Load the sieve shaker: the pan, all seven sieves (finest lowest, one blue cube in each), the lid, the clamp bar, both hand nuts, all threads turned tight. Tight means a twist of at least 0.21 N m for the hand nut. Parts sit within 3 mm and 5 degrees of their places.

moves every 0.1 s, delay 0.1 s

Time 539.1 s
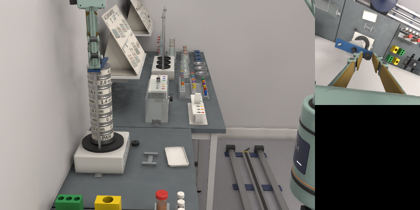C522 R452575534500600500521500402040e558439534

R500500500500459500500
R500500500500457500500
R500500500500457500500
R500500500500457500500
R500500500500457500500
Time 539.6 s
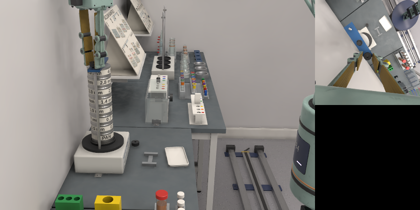C522 R452575534500600500579500438040e558439534

R500500500500457500500
R500500500500458500500
R500500500500458500500
R500500500500457500500
R500500500500457500500
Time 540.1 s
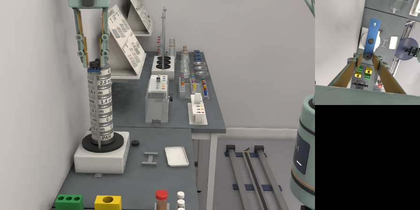C522 R452575534500600500599500511040e558439534

R500500500500457500500
R500500500500458500500
R500500500500458500500
R500500500500457500500
R500500500500457500500
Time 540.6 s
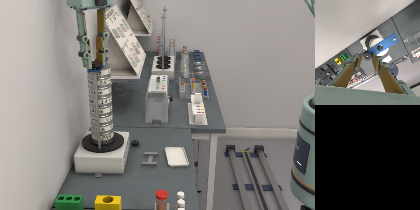C522 R452575534500600500563500578040e558439534

R500500500500457500500
R500500500500458500500
R500500500500458500500
R500500500500457500500
R500500500500457500500
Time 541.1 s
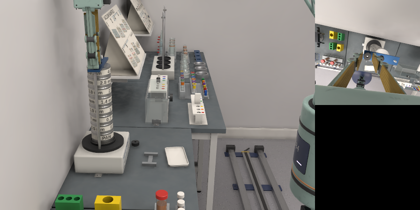C522 R452575534500600500490500599040e558439534

R500500500500457500500
R500500500500458500500
R500500500500457500500
R500500500500457500500
R500500500500457500500
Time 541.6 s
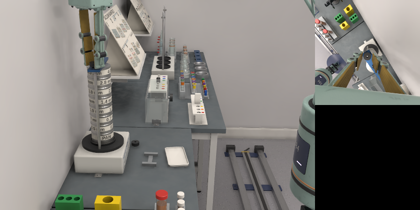C522 R452575534500600500422500563040e558439534

R500500500500458500500
R500500500500458500500
R500500500500457500500
R500500500500457500500
R500500500500457500500
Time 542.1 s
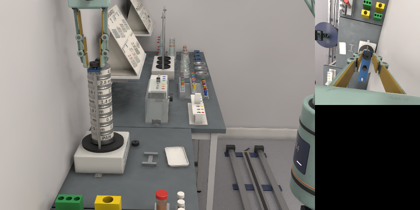C522 R452575534500600500401500490040e558439534

R501500500500458500500
R500500500500458500500
R500500500500457500500
R500500500500457500500
R500500500499457500500
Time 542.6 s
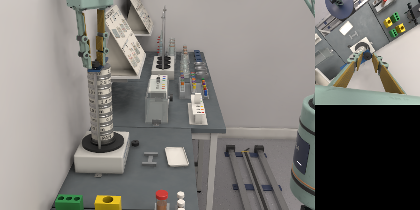C522 R452575534500600500436501423040e558439534

R500499500499465500500
R500500501500482500500
hold
hold
hold
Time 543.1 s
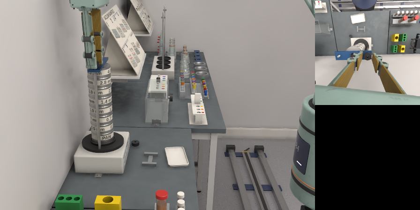C522 R452575534500600500479500402040e558439534

R500500500500500500480
hold
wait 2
R500500500
hold
R500500500500508500500
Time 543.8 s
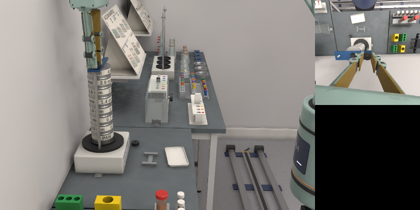C522 R452575534500600500479500402030e558439534

R500500500500524500500
R500500500500537500500
R500500500500542500500
R500500500500543500500
R500500500500543500500
